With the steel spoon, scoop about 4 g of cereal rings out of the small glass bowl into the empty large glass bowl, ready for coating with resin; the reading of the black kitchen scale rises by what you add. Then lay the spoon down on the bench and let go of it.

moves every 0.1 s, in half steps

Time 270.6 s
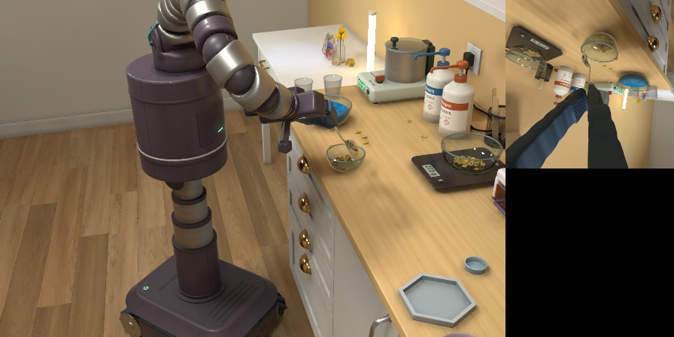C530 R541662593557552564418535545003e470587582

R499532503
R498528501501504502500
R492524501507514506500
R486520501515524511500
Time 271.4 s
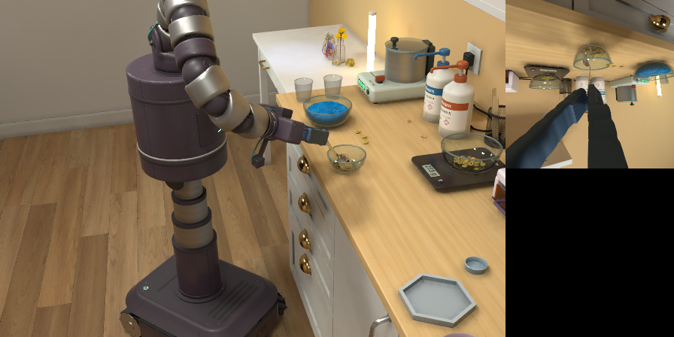C530 R536672592572545552438507579003e458592582

R473506513540544514500
R472510517540538508500
R475514519541532501500
R479520517543530496500
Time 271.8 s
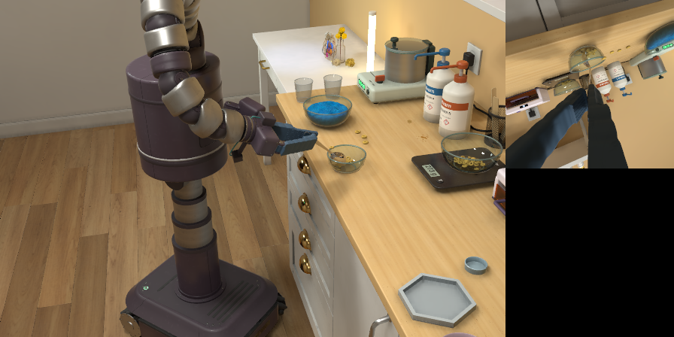C530 R531675595585535540466477591003e443597585

R483524517546528497500
R487524516548530500500
R491520510550532508500
R493518505557534514500
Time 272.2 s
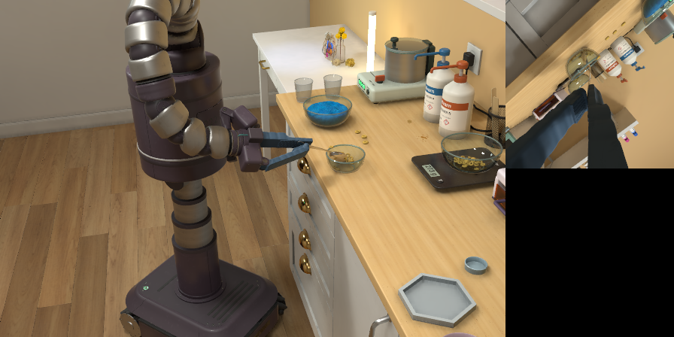C530 R528680598594521528488444582003e432610587

R491518499559534518500
R491516504559534518500
R491512506558532520500
R494510507560528521500
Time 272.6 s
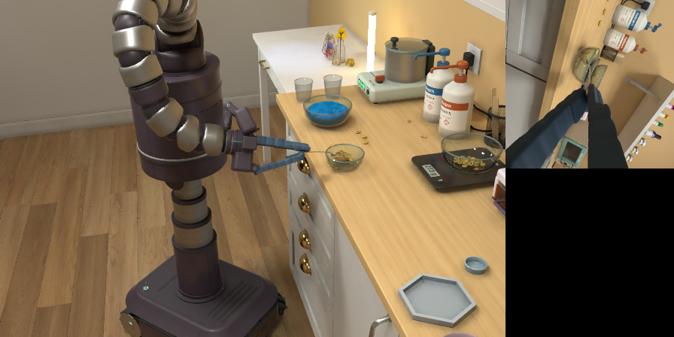C530 R527684598596524512516414548003e424613592

R491512506560526521500
R490512508559524519500
R490510508556520510500
R494512500547512499500
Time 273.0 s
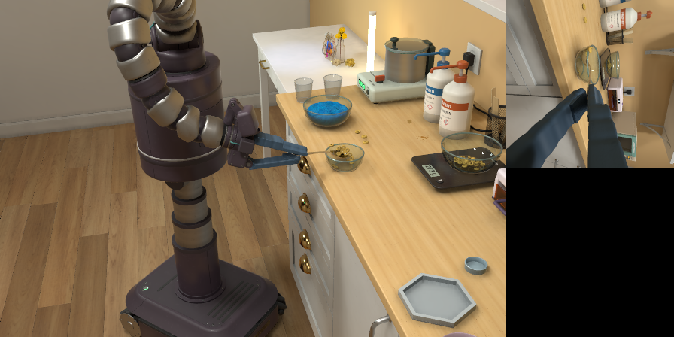C530 R525687599595532507532405502003e423611594

R499516492531504481500
R502516488519502467500e524598458
R504508488507504463500
R509492490498502468500
